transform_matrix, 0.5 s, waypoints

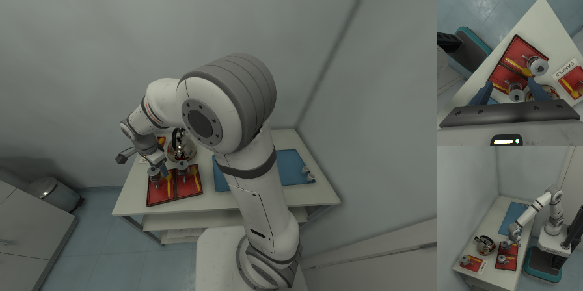R 371 375 1065, 1 0 -100, 65 76 1, 77. Base. Camera 4 145 1571, 69 -4 -72, -6 -100 0
matrix: -0.759 0.651 0.007 0.371 0.651 0.759 0.002 0.375 -0.004 0.006 -1.000 1.065; gripper: 0.077
base: 0.000 0.000 0.000

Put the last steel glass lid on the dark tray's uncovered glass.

matrix: -0.759 0.652 0.000 0.335 0.651 0.759 0.003 0.339 0.002 0.002 -1.000 1.091; gripper: 0.100
